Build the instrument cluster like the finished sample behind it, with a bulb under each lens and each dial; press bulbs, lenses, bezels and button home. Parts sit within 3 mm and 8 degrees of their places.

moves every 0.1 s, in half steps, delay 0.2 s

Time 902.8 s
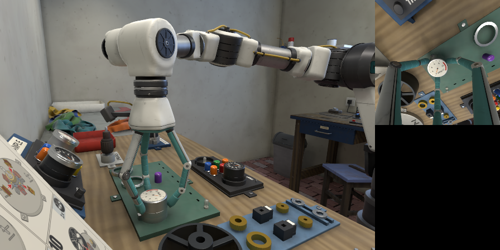C512 R483558349500600500556500583051t500469699i528517699m473516699e526476428

Rt500514496i480488494m518489494
R503498499t500520494i474485492m525485492
R503490499
R504480502m523486492
R508472512
R515470530
R529470560
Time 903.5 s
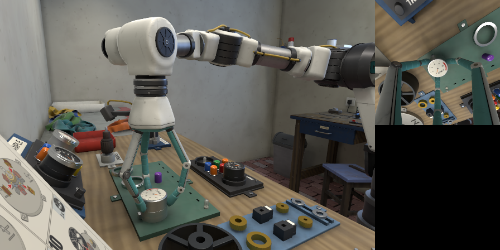C512 R483557350500600500556500583047t500471699i526516699m475515699e526474428

R539472586
R548474605
R550480613
R550484613
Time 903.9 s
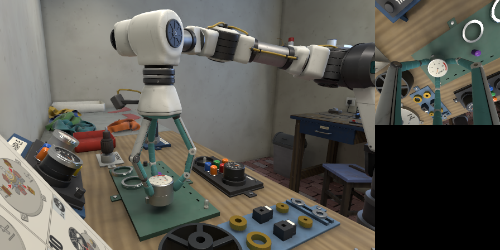C512 R487552360500600500556500583047t500471699i526516699m475515699e526470444

R550486613
R551486611
R552488612e532492614
R551490611
